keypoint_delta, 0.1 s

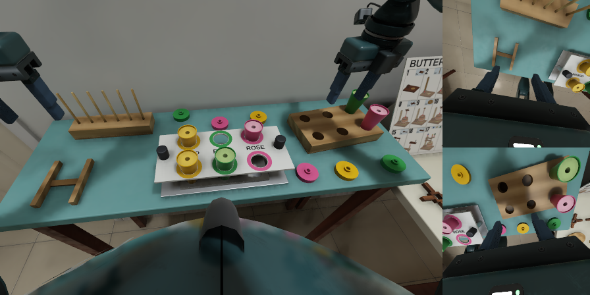R 286 266 377, -1 100 0, 98 1 21, 62. L -328 221 263, 0 100 0, 99 0 12, 68. Base. Head 0 50. Camera 418, 0 77 64, 100 0 0

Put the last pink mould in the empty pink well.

R551507509500499499499499500 L500500500 B500500500
